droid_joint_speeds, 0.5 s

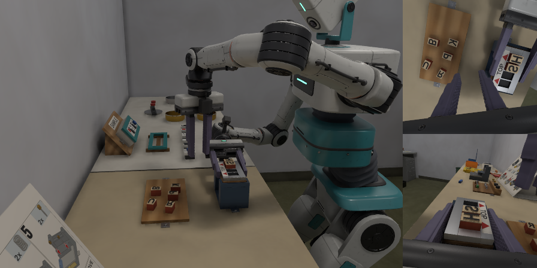R joints 14 13 -31 100 -88 66 -70, 364 107 88, -10 98 -16, 99 10 1, 70. L joints 113 31 -110 98 -72 80 1, 463 128 166, 1 0 -100, -88 -48 -1, 37. Torso joints 320. Base. Camera 456 997 505, 0 -95 -31, -100 0 0

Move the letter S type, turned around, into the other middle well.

[0.00, 0.00, 0.00, 0.00, 0.00, 0.00, 0.00, 0.61, -0.01, -0.02, 0.11, 0.59, -0.09, -0.09, -0.09, 0.71, 0.000, 0.000, 0.000, 0.000]
